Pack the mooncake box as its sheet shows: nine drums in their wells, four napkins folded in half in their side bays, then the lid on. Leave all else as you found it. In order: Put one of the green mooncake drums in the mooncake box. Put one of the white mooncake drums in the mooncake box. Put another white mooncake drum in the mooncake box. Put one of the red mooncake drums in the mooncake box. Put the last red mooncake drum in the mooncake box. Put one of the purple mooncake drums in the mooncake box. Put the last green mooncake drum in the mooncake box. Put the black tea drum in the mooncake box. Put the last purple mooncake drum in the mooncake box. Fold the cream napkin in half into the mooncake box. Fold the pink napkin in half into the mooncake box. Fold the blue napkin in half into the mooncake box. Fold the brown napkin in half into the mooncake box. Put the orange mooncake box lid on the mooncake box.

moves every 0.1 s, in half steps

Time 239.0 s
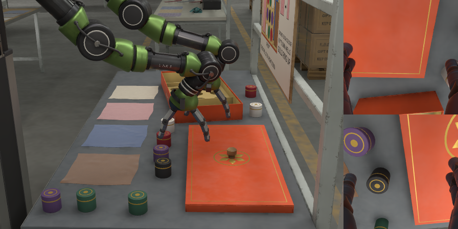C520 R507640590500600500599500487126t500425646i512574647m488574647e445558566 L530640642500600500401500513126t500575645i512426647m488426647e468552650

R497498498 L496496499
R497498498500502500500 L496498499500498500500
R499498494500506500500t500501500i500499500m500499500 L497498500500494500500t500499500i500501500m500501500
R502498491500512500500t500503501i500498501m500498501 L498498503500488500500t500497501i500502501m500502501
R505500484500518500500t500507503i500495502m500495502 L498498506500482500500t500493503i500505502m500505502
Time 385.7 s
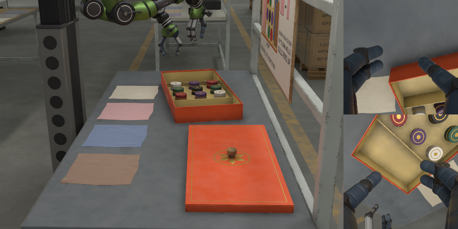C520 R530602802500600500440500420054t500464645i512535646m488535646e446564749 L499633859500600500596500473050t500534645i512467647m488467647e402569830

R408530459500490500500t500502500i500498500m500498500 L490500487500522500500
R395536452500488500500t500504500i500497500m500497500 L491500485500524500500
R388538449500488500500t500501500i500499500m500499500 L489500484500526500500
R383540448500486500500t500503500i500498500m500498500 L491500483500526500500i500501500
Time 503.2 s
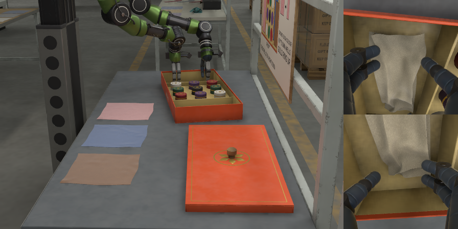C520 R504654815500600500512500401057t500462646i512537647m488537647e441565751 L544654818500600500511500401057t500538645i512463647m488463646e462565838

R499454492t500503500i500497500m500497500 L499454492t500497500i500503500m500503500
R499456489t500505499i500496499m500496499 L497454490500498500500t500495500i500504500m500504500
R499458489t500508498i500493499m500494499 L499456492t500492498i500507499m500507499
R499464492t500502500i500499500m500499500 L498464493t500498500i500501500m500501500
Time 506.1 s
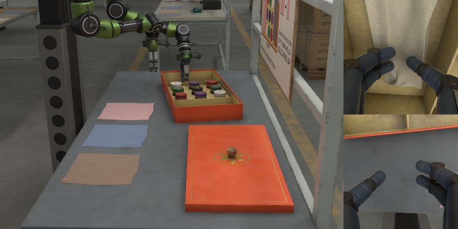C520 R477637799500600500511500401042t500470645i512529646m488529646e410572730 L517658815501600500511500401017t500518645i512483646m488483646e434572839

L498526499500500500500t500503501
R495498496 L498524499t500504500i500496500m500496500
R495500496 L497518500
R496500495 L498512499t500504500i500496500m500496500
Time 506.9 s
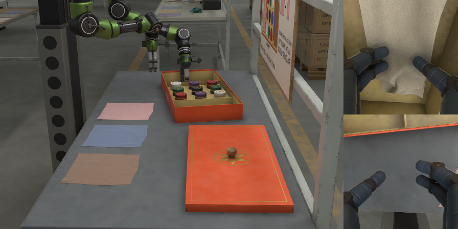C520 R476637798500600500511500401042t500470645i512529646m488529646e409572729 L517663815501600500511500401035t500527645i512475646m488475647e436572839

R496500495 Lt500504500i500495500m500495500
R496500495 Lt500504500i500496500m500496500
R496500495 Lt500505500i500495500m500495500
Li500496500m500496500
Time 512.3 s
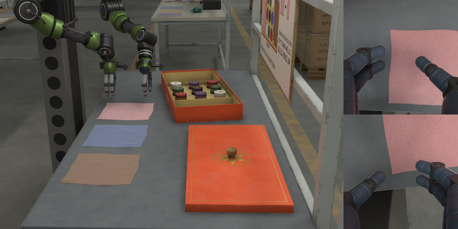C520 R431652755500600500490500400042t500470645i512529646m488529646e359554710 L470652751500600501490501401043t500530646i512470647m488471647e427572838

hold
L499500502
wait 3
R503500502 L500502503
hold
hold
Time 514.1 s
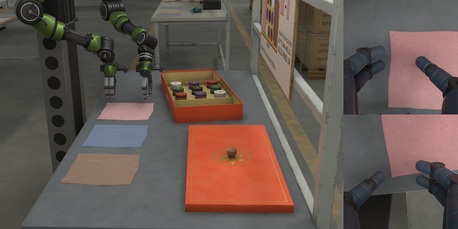C520 R431656755500600499490499400042t500470645i512529646m488529646e361555710 L470656751500600501490501401043t500530646i512470647m488471647e428572837

R499532502498500499500 L500532500
R499532502 L500532500
R499532502 L498530499
R497530500 L498528499
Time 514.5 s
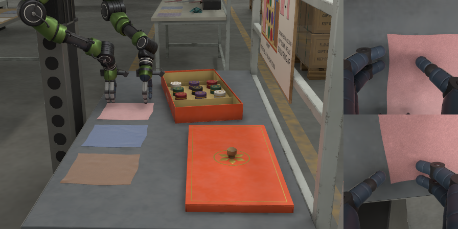C520 R431661755500600499490499400042t500470645i512529646m488529646e363557709 L470661751500600502490501401043t500530646i512470647m488471647e429572835

R499524502 L498522499
R500516500 L500516500
L499510502
hold
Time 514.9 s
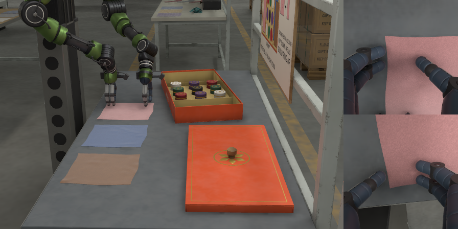C520 R431664755500600499490499400042t500470645i512529646m488529646e365558710 L470664751500600501490501401043t500530646i512470647m488471647e430572834

hold
R499500502
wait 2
R499500502 L499500502
R499502502 L499502502
R499506502 L499504502
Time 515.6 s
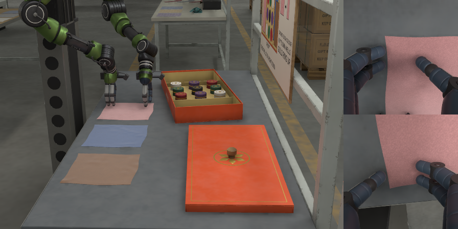C520 R431664755500600499490499400042t500470645i512529646m488529646e365558710 L470664751500600501490501401043t500530646i512470647m488471647e430572834

hold
R499506502 L500504500
R500508500
L500504500
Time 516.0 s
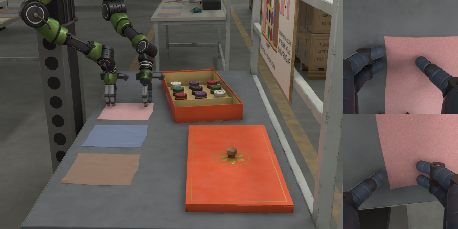C520 R431664755500600499490499401042t500470645i512530646m488530646e365558710 L470664751500600501490501401042t500530646i512470647m488471647e430572833

R500508500m500499500 L500506503t500501500
hold
R500506500 L500504503
R500504500m500499501
hold
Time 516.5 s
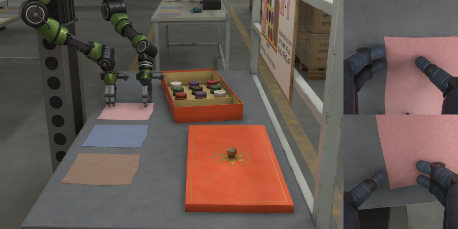C520 R431664755500600499490499400042t500470645i512530646m488530646e365558711 L470665751500600501490501401042t500530645i512470647m488471647e430572833

Rt500499501i500499501 Lt500502500
Rm500498501
Ri500499500
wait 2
Rt500505500i500495500m500494500 Lt500497501i500505500m500505500
Ri500495500 L500504503t500496500
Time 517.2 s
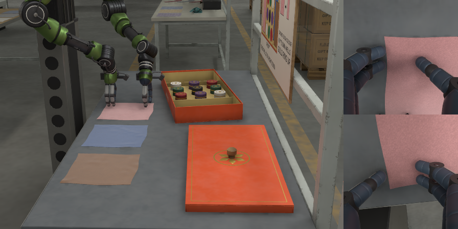C520 R431664755500600499490499401041t500470646i512528647m488529647e365558710 L470665751500600501490501401042t500530645i512471647m488471647e430572833

Rt500506500i500495500
R500504500t500506500i500495500m500498500 L500506503t500495500i500505500m500505500
Rt500506499i500495500m500499499 Li500505500m500505500
Rt500506499i500495500 Li500505500m500505500
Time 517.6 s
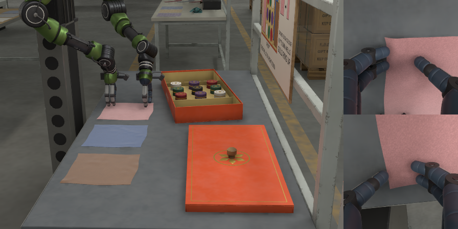C520 R431664755500600499490499401034t500474646i512522647m488529647e365558710 L470664750500600500490500401034t500528646i512477647m488477647e430572833

Rt500506499i500495500 Lt500495500i500505500m500505500
Rt500505500i500495500m500499500 Lt500495500i500505500m500505500
Rt500505500i500495500m500499500 Lt500494500i500505500m500505500
Rt500505500i500494500m500500501 Li500505500m500505500
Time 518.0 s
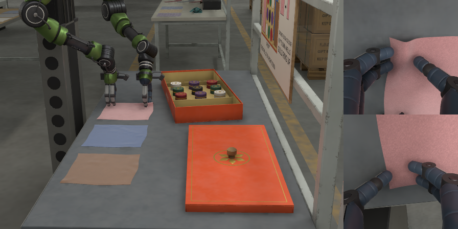C520 R431664755500600499490499401027t500480646i512518647m488529647e365558710 L470664750500600500490500401027t500527646i512483647m488483647e430572833

Rt500505500m500501500 Lt500494499i500505500m500505500
Rt500505500i500499499 Lt500493499i500505500m500505500
Rt500505500m500501500 Li500505500m500505500
Rt500505500 L500506507i500505500m500505500
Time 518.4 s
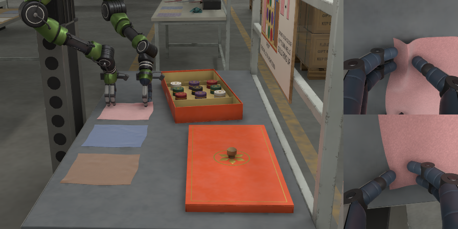C520 R431664755501600499490499401021t500485646i512517647m488529647e365558710 L470664750500600500490500401019t500524646i512488647m488488647e430572833

R499504502t500505500 Lt500494500i500505500m500505500
Rt500505500 Lt500494500i500505500m500505500
R498506499t500506500 Lt500494500i500506500m500506500
Rt500506500 Lt500493500i500506500m500506500
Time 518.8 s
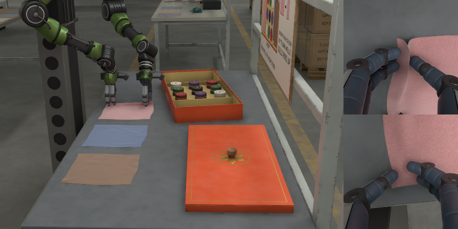C520 R431664756500600499490499401018t500488646i512517646m488530647e365558710 L470664750500600500490500401011t500521646i512493647m488493647e430572833

Rt500507499 L499506504t500493499i500506499m500506499
Rt500508499 Lt500493499i500505499m500506499
Rt500508499 Lt500492499
R498506496t500508499
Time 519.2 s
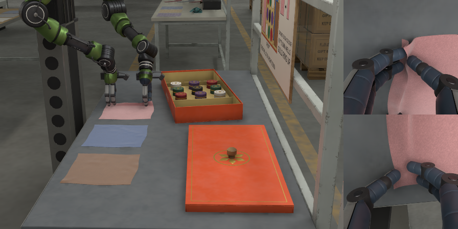C520 R431664756501600500490500401014t500492647i512517646m488530647e365558710 L470664750500600500490500401001t500517646i512499646m488498647e430572833

Rt500507497i500497499m500496499 Lt500493499
Rt500516491i500489496m500487497 Lt500492499
Rt500522486i500482494m500480495
Rt500521486i500482493m500480494 Lt500492499
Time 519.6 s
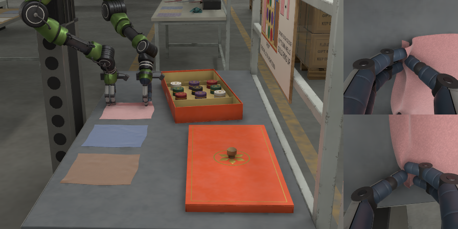C520 R431665755500600499490499401000t500503641i512513645m488521645e365558710 L470664750500600500490500401000t500514647i512499646m488498647e430572833

Rt500516490 Lt500492498
R499504502m500491497 Lt500491498
Lt500488494i500506497m500509496
R499506502i500483493 L500506507t500479489i500513493m500516492
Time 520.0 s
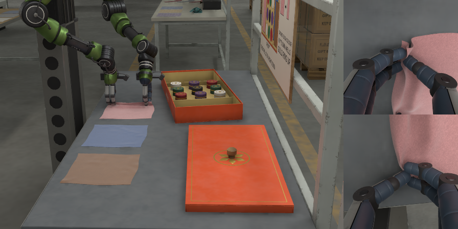C520 R431665755501600499490499401000t500505641i512513645m488516644e365558710 L470664750500600500490500401000t500511647i512499646m488497647e430572833

Rm500491497 Lt500473484i500520489m500522488
hold
Rt500514491 Li500519490
R498504503 Lm500520489
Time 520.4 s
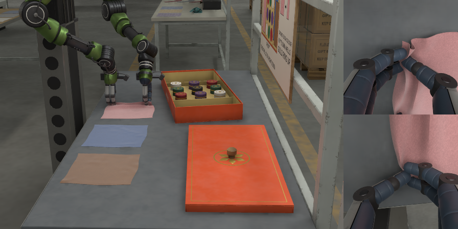C520 R431665755501600499490499401000t500505640i512513645m488516644e365558711 L470664750500600501490501401000t500510645i512500646m488499647e430572833

hold
L499504504
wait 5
R499502502 L499502504
R499498502 L499498504
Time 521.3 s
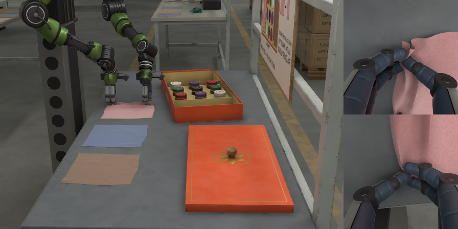C520 R431665755501600499490499401000t500505641i512512645m488516644e365558710 L470664750500600501490501401000t500510645i512500646m488499647e430572833

R499490502 L499490504
R499482502 L500484503
R497476500t500515491 L500478503
R497474500 L502476501
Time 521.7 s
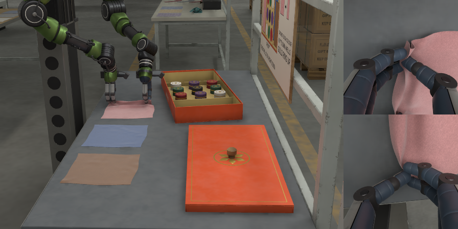C520 R431662755500600499490499401000t500505641i512512645m488516644e364557710 L470662751500600501490501401000t500509645i512500646m488499647e429572834

R499478502 L502480501
R499484502t500515490i500482493m500490496 L500486500
L500490500
hold
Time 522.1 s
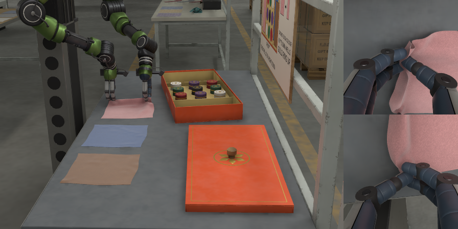C520 R431660755500600499490499400000t500509639i512509644m488514643e363556709 L470659751500600501490501401000t500509645i512500646m488499647e429572835

Rm500491497
Rt500512492
Rt500490506i500501502m500504503
Rt500486506i500499502m500502503
Rm500501503
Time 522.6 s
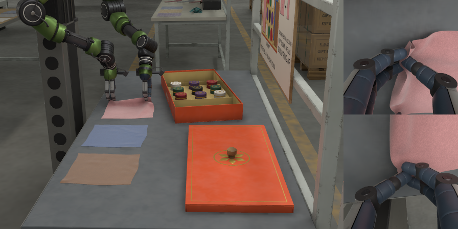C520 R431659755500600499490499401000t500504642i512510646m488516645e363556709 L470659751500600501490501401000t500509645i512500646m488499647e429572835

Ri500496500m500498501
Rt500500501i500495500m500496500
Rt500498501i500501500m500494500
R500498500t500492500i500504500m500497500
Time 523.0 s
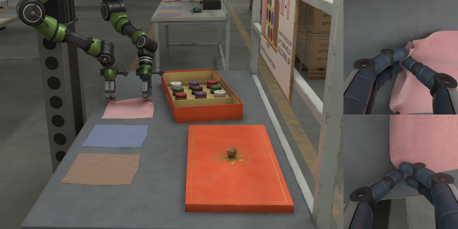C520 R431659755500600499490499401000t500496645i512507647m488513646e363556709 L470659751500600501490501401000t500509645i512500646m488499647e429572835

Rt500495500i500501500m500495500
R500496500t500491500i500506500m500503500
R499496502t500497500i500502500m500500501
R499496502t500492500i500508500m500507500
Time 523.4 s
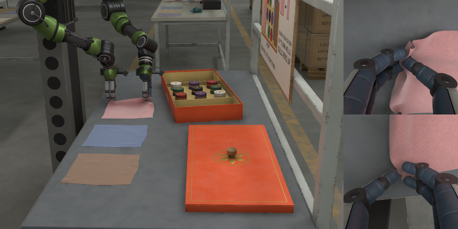C520 R431659755500600499490499401006t500488646i512511647m488512647e363556710 L470659751500600501490501401000t500509645i512500646m488499647e429572835

R500496500t500498500i500502500m500501500
R500496500t500492500i500507500m500507500
R500496500t500498500i500501500m500502500
R500496500t500492500i500508500m500508500
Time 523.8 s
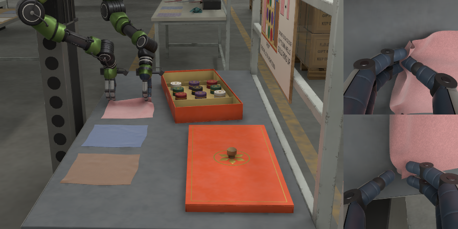C520 R431658755500600499490499401017t500482646i512516647m488516647e362556710 L470659751500600501490501401000t500509645i512500646m488499647e429572835

R502496501t500499500i500502500m500502500
R502496501t500493500i500508500m500508500
R502496501t500499500i500502500m500502500
R500496500t500492500i500508500m500508500
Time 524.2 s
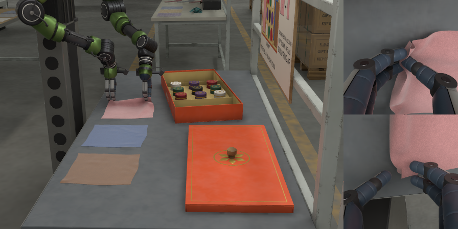C520 R431658755500600499490499400028t500477646i512522647m488522647e362556710 L470659751500600501490501401000t500509645i512500646m488499647e429572835

R500496500t500499500i500501500m500501500
R500496500t500492500i500508500m500507500
R500496500t500499500i500501500m500501500
R500496500t500494500i500506500m500506500
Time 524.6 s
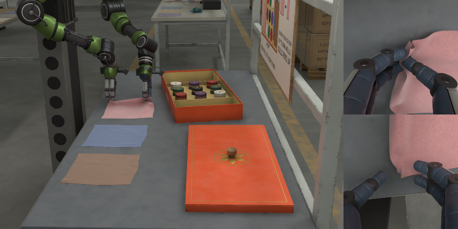C520 R431657755500600499490499401038t500471646i512527647m488527647e361556711 L470659751500600501490501401000t500509645i512500646m488499647e429572835

hold
hold
hold
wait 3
R502500501
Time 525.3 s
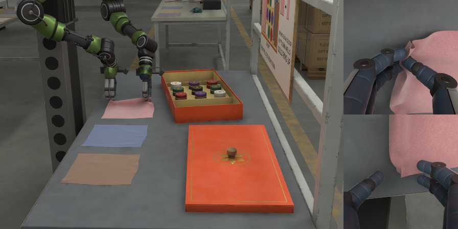C520 R431657754500600499490499401046t500468646i512531647m488531647e361556711 L470659751500600501490501401000t500509645i512500646m488499647e429572835

R503502502t500501500i500499500m500499500
R508508503t500505499i500496499m500496499
R510512503t500501500i500499500m500499500
R509518502t500504499i500497499m500497499
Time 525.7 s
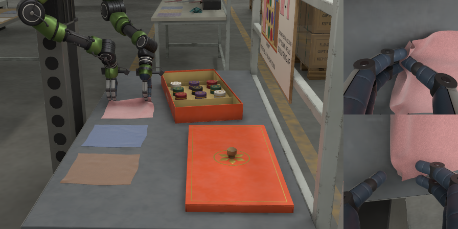C520 R433658755500600499490499401041t500470645i512529646m488529646e362556712 L470659751500600501490501401000t500509645i512500646m488499647e429572835

R504522501t500499500i500501500m500501500
R502524501
R502524501i500501500m500501500
R500520503
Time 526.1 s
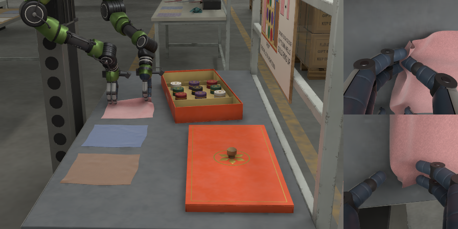C520 R433662755500600499490499401042t500470645i512529646m488529646e364558713 L470659751500600501490501401000t500509645i512500646m488499647e429572835

R500516500
hold
hold
hold
hold
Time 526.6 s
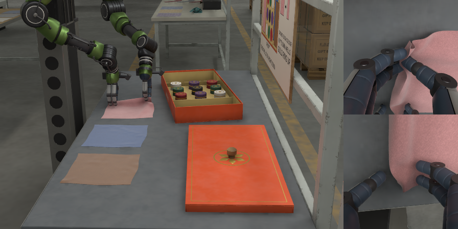C520 R433664755500600499490499401042t500470645i512529646m488529646e365558714 L470659751500600501490501401000t500509645i512500646m488499647e429572835

R499500502
R499502502
R499504502
R500506503
R500506503
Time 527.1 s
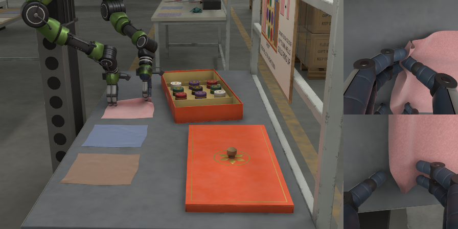C520 R433664755500600499490499401042t500470645i512529646m488529646e365559714 L470659751500600501490501401000t500509645i512500646m488499647e429572835

R499506502
R500508500
R500506500
Rm500499501
hold
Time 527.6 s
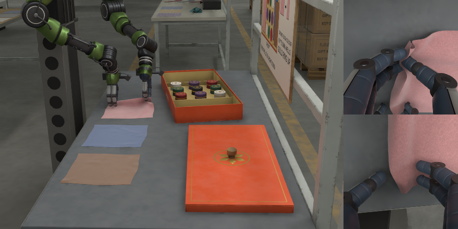C520 R433665755500600499490499401042t500470645i512529646m488530646e365559714 L470659751500600501490501401000t500509645i512500646m488499647e429572835

Rt500499501i500499501
hold
R500504500500500500500m500499501
hold
R499506502
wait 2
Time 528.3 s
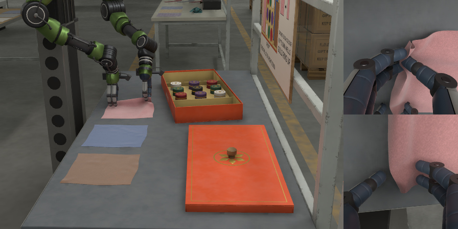C520 R433664755500600499490499401042t500470646i512529647m488529647e365559714 L470659751500600501490501401000t500509645i512500646m488499647e429572835

Rt500504500i500495499m500495500
R499504502t500505500i500494500m500494500
hold
R500504500t500506500i500495500m500499500
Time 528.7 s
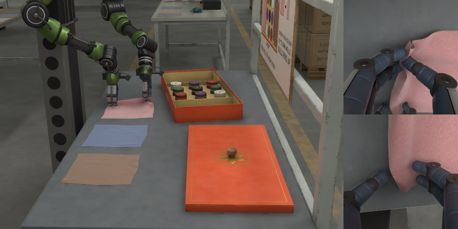C520 R433664755500600499490499401036t500473646i512524647m488529647e365559714 L470659751500600501490501401000t500509645i512500646m488499647e429572835

Rt500506500i500495500
Ri500494500
R500504500500500500500t500506500i500495500
Rt500506500i500494500
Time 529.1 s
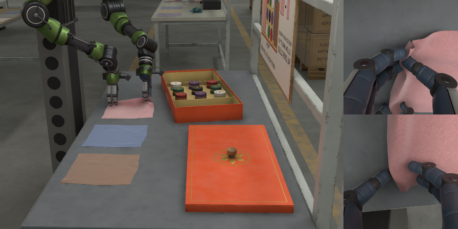C520 R433664755500600499490499401031t500476646i512518647m488530647e365559714 L470659751500600501490501401000t500509645i512500646m488499647e429572835

Rt500507500i500494500
R498504499t500507499i500494499
Rt500508499i500494500
Rt500508499i500495500
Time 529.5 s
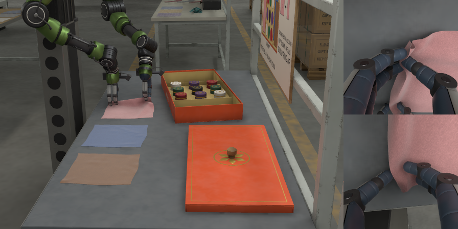C520 R433664755500600499490499401022t500481646i512511647m488529647e365559714 L470659751500600501490501401000t500509645i512500646m488499647e429572835

Rt500507499i500495500
Rt500506500i500495500
Rt500506500i500494500
Rt500505500
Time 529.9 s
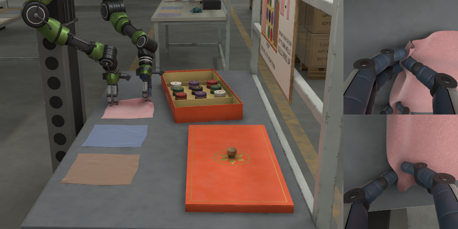C520 R433664755500600499490499401013t500488646i512508647m488528647e365559714 L470659751500600501490501401000t500509645i512500646m488499647e429572835

Rt500506500i500499500
R499506502t500506500
Rt500506500i500500499
R499504502t500506499
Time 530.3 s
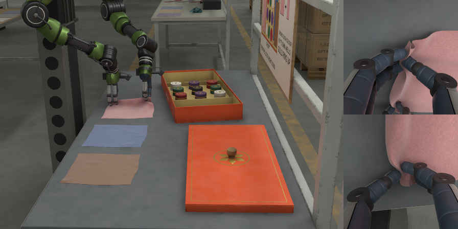C520 R433664755500600499490499401009t500493646i512509647m488528647e365559714 L470659751500600501490501401000t500509645i512500646m488499647e429572835

Rt500507499
Rt500510495i500491497m500492498
Rt500518490i500483493m500484496
Rt500524484i500477489m500478493
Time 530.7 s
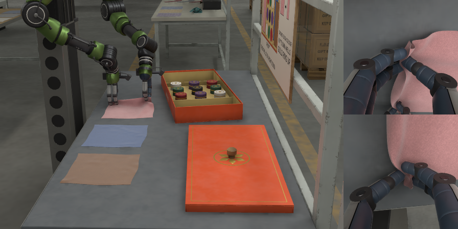C520 R433664755500600499490499401000t500498644i512509647m488520645e365559714 L470659751500600501490501401000t500509645i512500646m488499647e429572835

hold
Rt500520487m500489496
Ri500476489
hold
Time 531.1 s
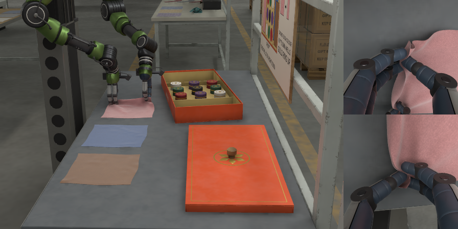C520 R433664755500600499490499401000t500500643i512509647m488513643e365559714 L470659751500600501490501401000t500509645i512500646m488499647e429572835

hold
hold
R496500502
R496496502 L499496502
R496490502 L500494503
